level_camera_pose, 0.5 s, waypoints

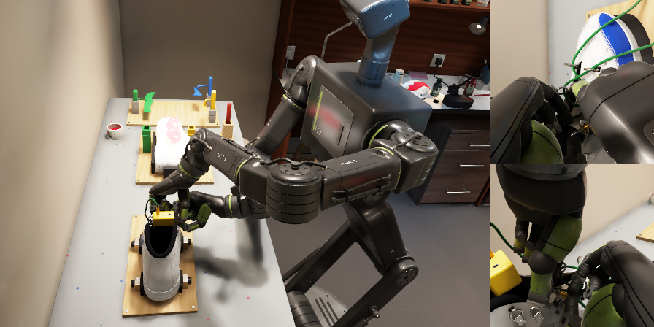R -98 716 763, -70 56 -45, -63 -18 75, 0, tips 17 35 106, 20 52 108, 7 44 67, -10 41 60, -22 40 55. L -110 697 741, 2 83 -55, 85 -31 -43, 6, tips 17 -32 107, 18 -63 108, 6 -43 74, -10 -40 66, -22 -39 59. Base. Camera 1657, 6 56 83, 99 -11 0
R475679441430556455437482575000t500500500i500500500m500500500r500500500l500500500 L473674435502583445585469457006t500500500i500500500m500500500r500500500l500500500 B500500500

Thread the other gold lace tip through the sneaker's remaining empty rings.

R475679440430555454437482575000t500503499i500497498 L473675435
